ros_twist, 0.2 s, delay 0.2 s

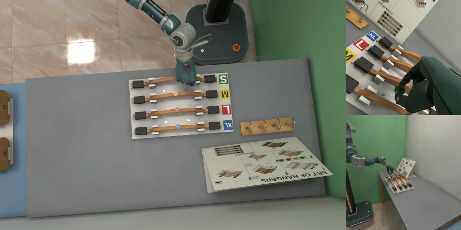R 479 -265 928, 0 0 -100, 100 6 0, 5, tips 15 32 124, 16 61 125, 6 44 63, -10 42 56, -22 41 51. Base. Camera 782 -352 2119, -13 1 -99, 9 100 -1

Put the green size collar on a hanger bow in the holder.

twist: {linear: {x: -0.030, y: -0.093, z: -0.018}, angular: {x: 0.02, y: -0.01, z: -0.09}}
gripper: {position: 0.000}
thumb: {thumb_x: 0.000, thumb_y: 0.000, thumb_z: 0.000}
index: {index_x: 0.000, index_y: 0.000, index_z: 0.000}
middle: {middle_x: 0.000, middle_y: 0.000, middle_z: 0.000}
ring: {ring_x: 0.000, ring_y: 0.000, ring_z: 0.000}
little: {little_x: 0.000, little_y: 0.000, little_z: 0.000}
cmd_vel: {linear: {x: 0.000, y: 0.000}, angular: {z: 0.00}}
